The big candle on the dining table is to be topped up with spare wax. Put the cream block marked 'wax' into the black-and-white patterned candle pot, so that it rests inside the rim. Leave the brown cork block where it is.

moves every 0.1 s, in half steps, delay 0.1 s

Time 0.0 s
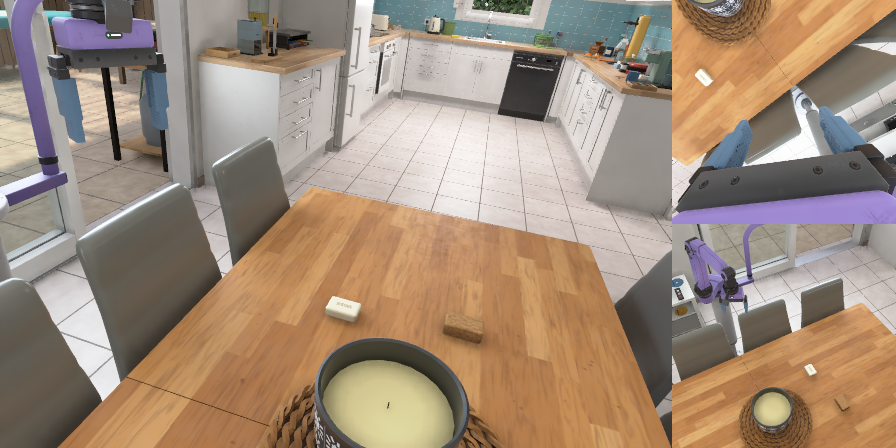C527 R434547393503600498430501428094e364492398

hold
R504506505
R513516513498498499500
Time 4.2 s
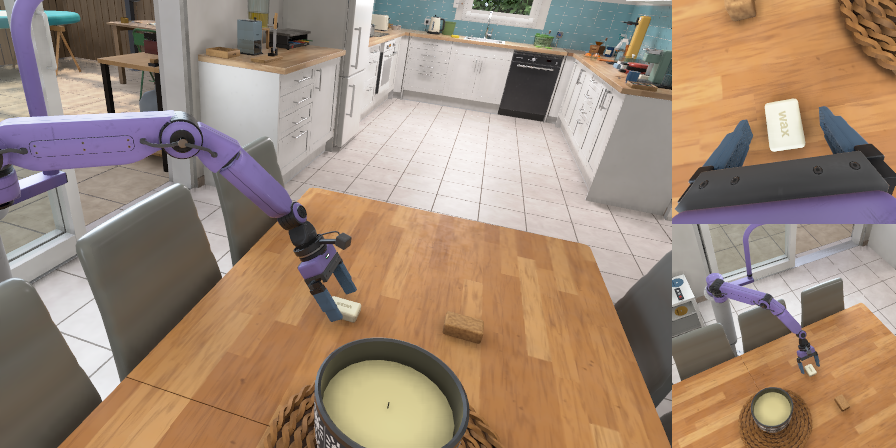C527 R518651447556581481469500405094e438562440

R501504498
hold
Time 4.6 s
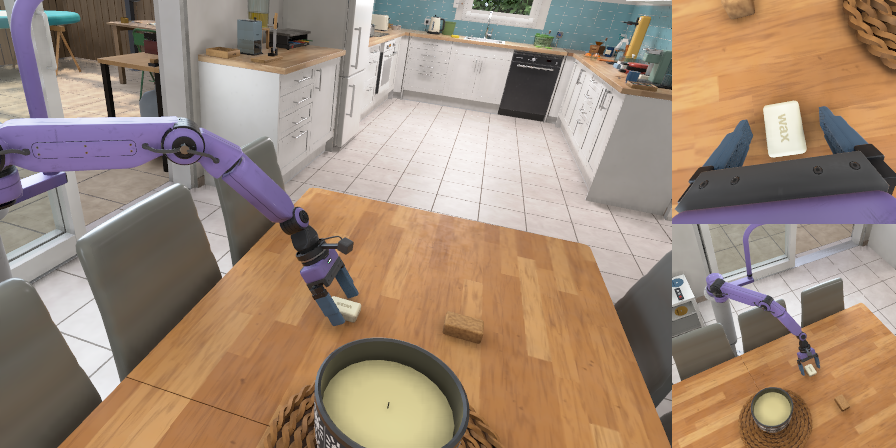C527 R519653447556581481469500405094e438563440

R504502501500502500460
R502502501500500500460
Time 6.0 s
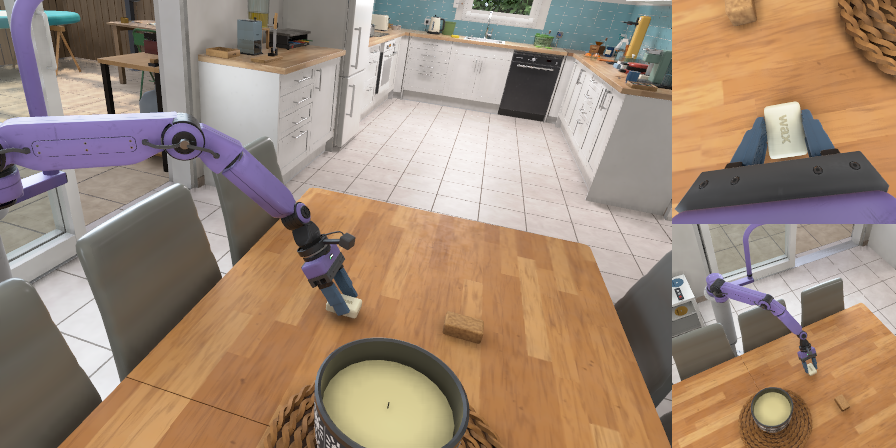C527 R519649446556581481468500405049e438561440

R500416468500504500500
R501414455500506500500
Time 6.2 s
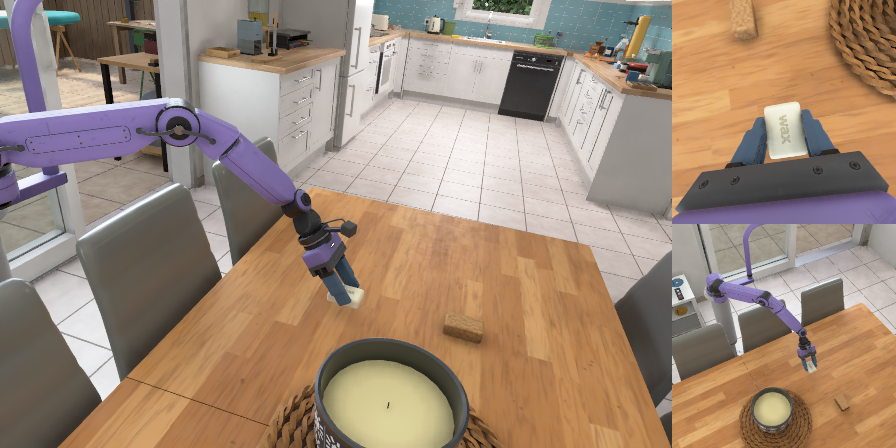C527 R519642445556581481467500405049e437555438

R501418441500508500500
R501424431500510500500
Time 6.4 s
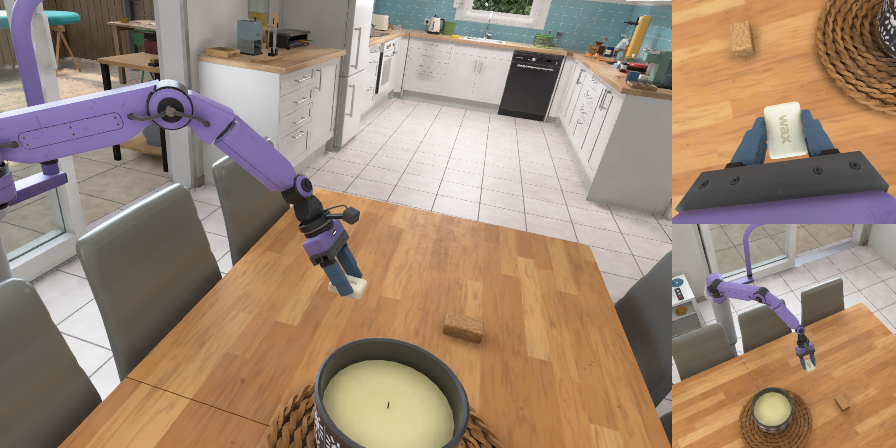C527 R519633440556581480466500406049e436547434

R501432423500510500500
R503440417500510500500
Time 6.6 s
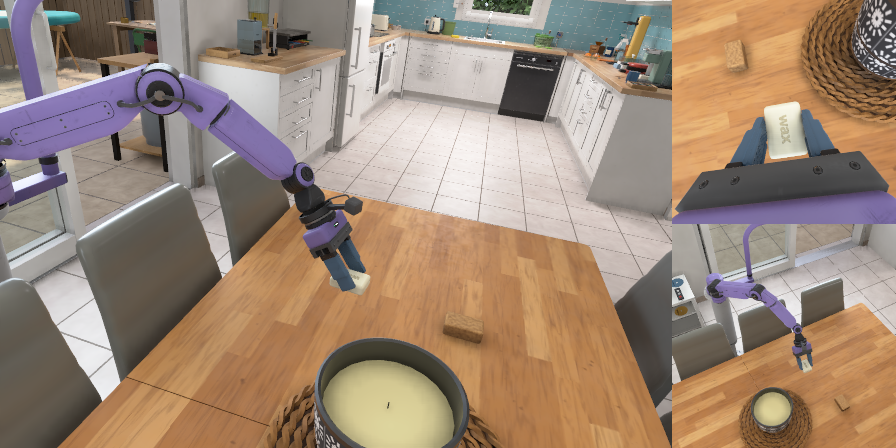C527 R519622430555581477461500408049e435540430

R503448410500512500500
R502454407499512502500
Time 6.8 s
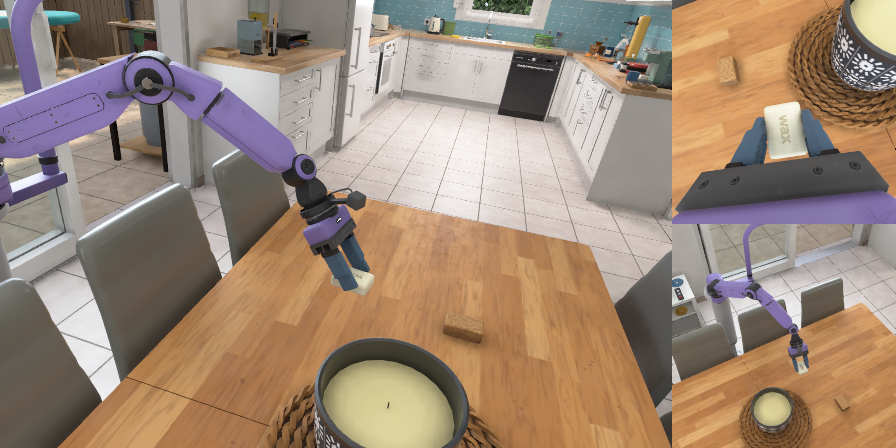C527 R520616421554581475458500409049e433535425

R502462405500510500500
R503468403500510500500
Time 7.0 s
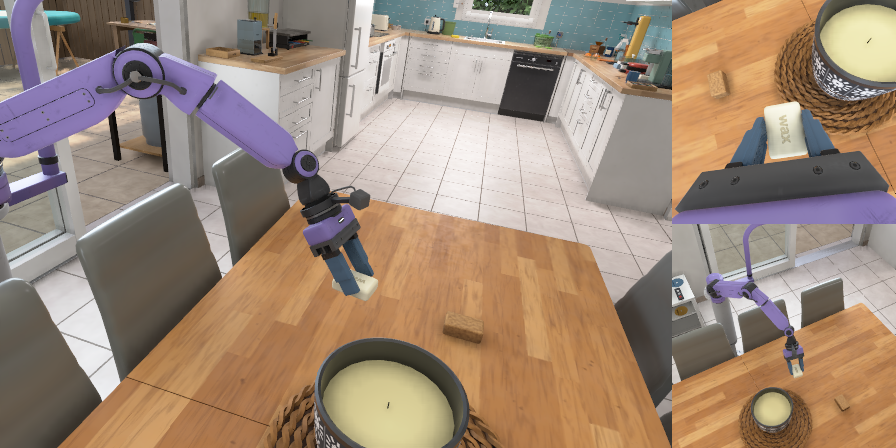C527 R520611410552581473454500411049e432532420

R502474400498512499500
R501478399498510499500
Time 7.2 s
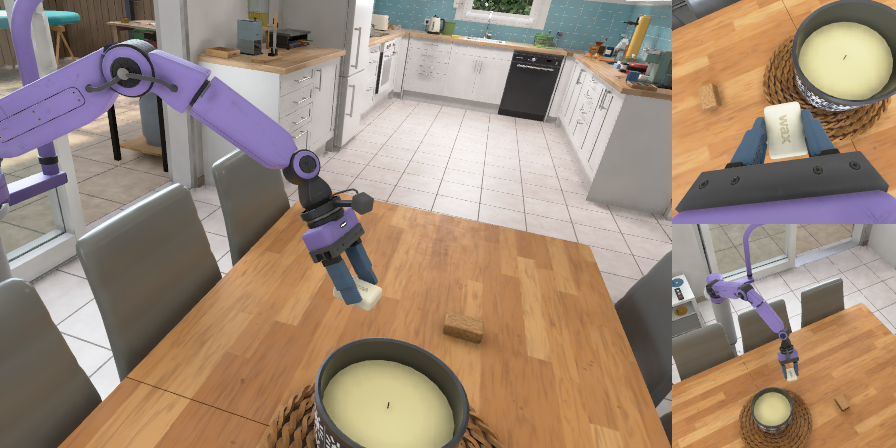C527 R520608399551581471450500413049e432530414

R502486397500508500500
R502492400500508500500
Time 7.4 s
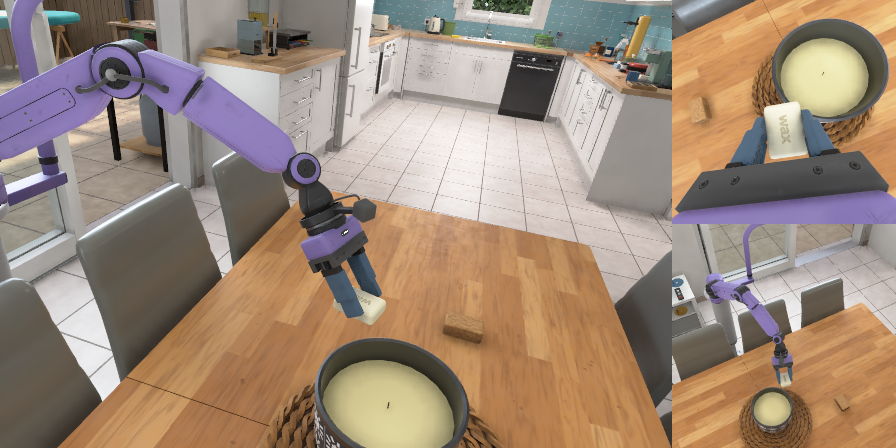C527 R520606387550581468447500415049e431529409

R501498406500506500500
R503500417500504500500
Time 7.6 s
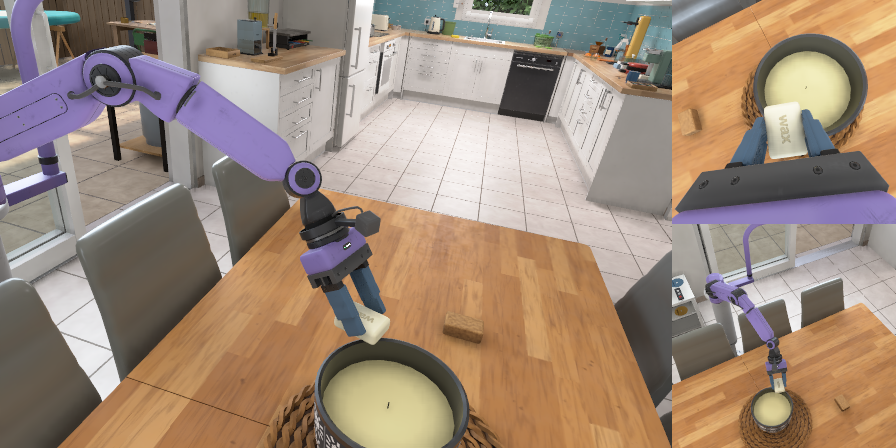C527 R520605376549581467444500417049e431531403

R502502443
R500502468498502499500
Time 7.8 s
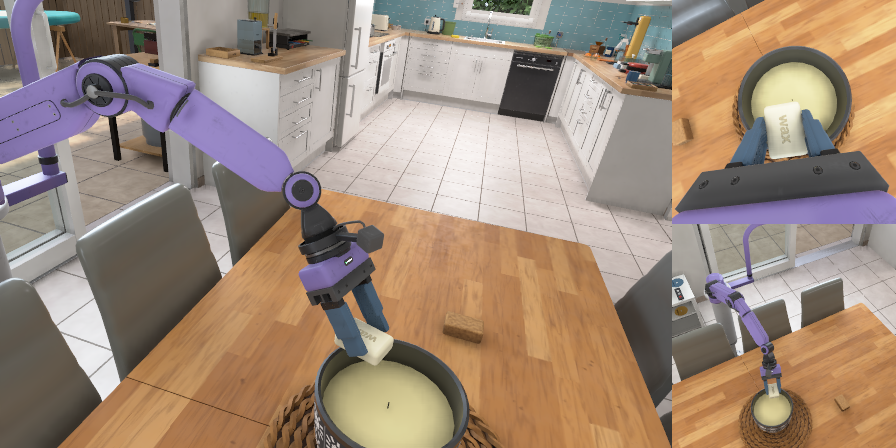C527 R520605369548581467444500417049e431533398

R500502486
R502502494
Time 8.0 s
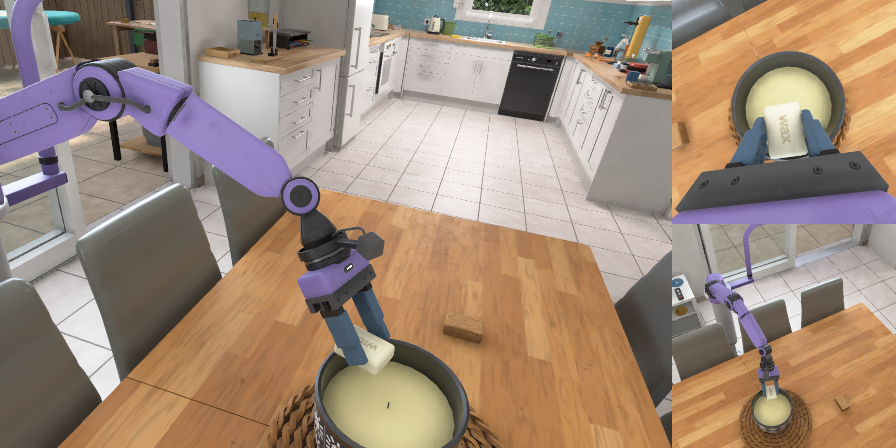C527 R520606365548581466443500418049e431534396

R501500498
hold
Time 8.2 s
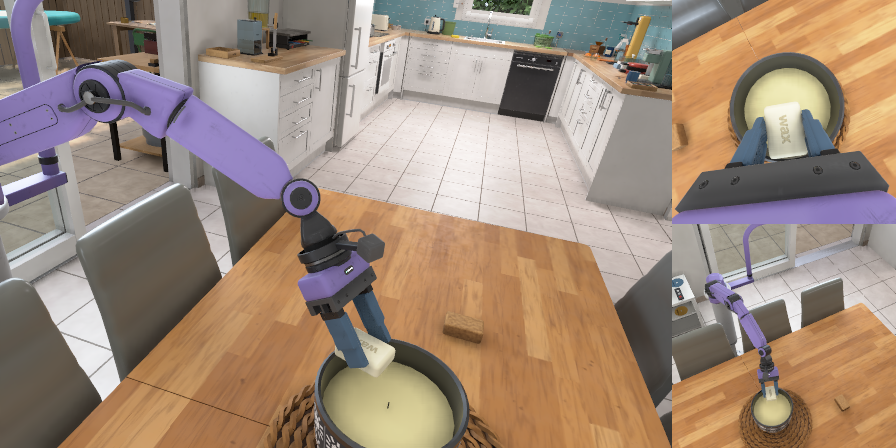C527 R520606365548581466443500418049e432534396

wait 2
R501512498
R502528497
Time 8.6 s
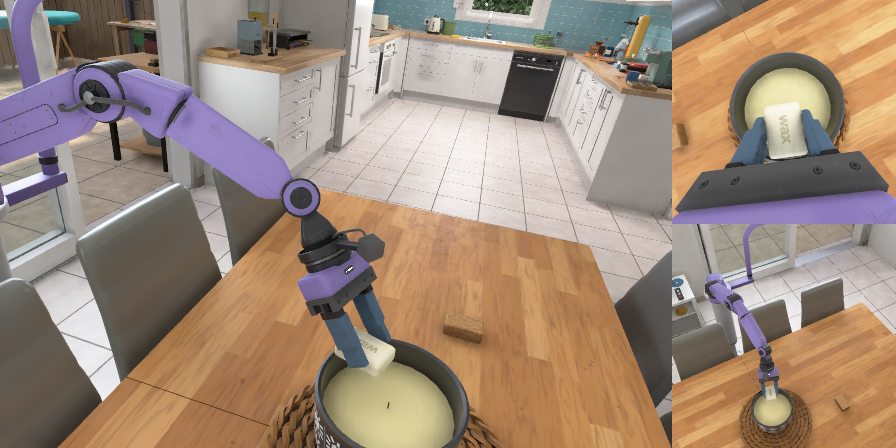C527 R520606365548581466443500418049e432534396

R503542495
R502548497
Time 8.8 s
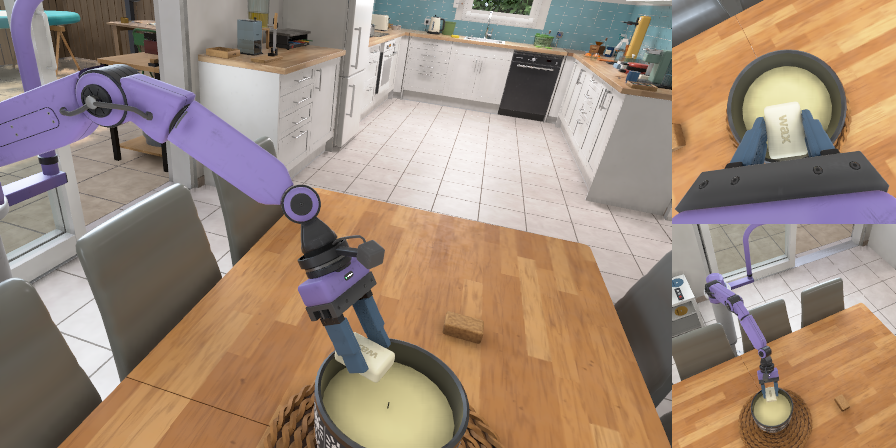C527 R521609364548581466443500418049e432536395

R502544497e506534492
R500538500
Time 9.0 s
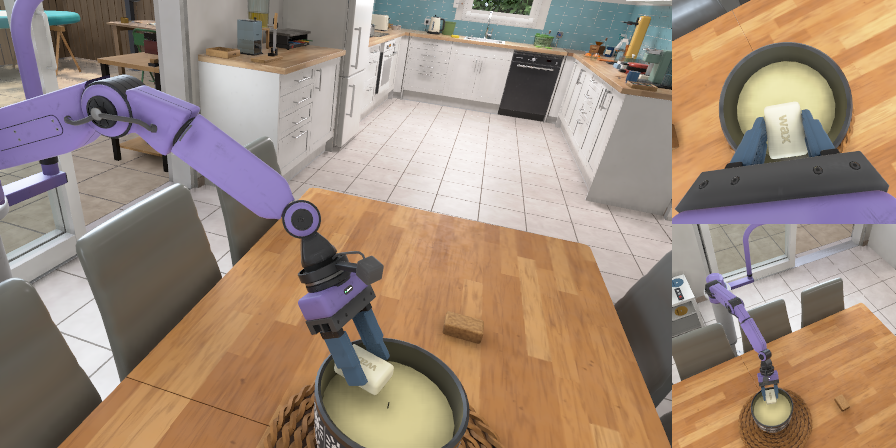C527 R521613364548581466443500418049e434539395

R498530499
R501520503
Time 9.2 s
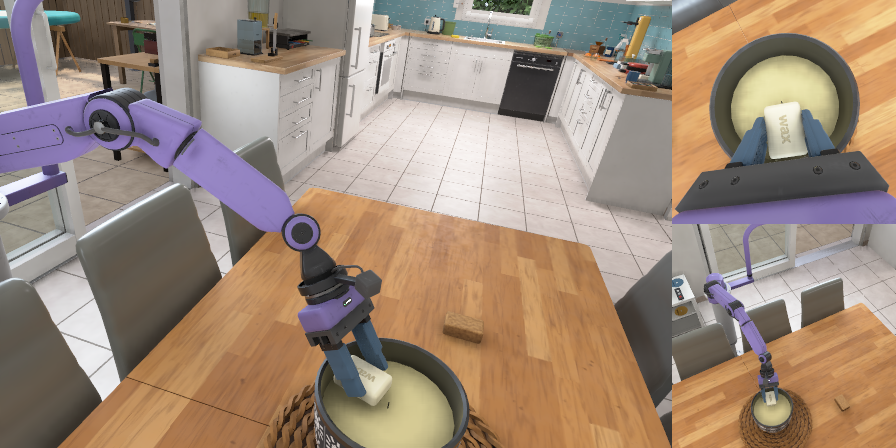C527 R521618364548581466443500418049e434543394

R500508500
R500502500
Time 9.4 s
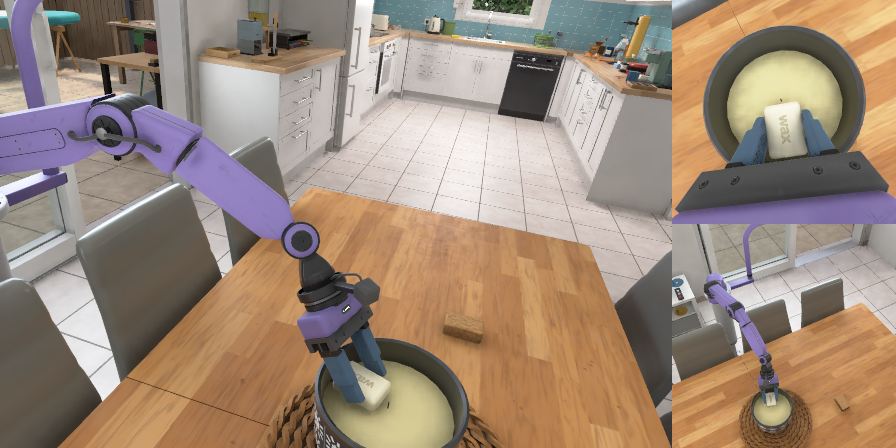C527 R521621364548581466443500418049e435544394

hold
hold
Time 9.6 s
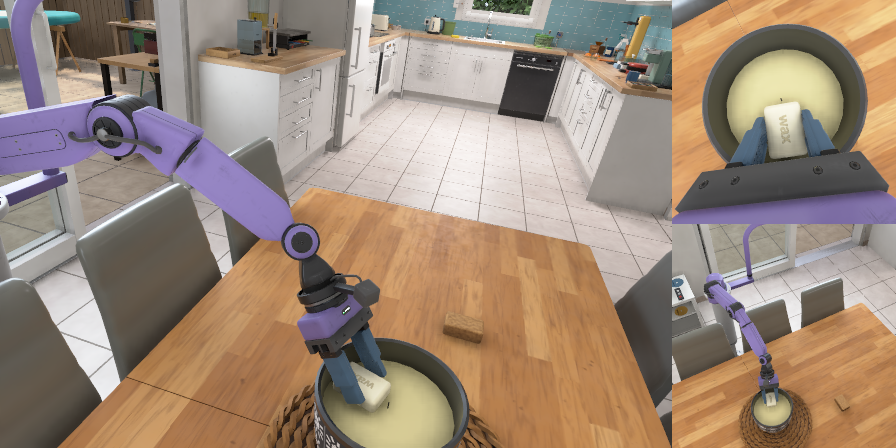C527 R521621364549581466443500418049e435544394

R500500500500500500515
hold
hold
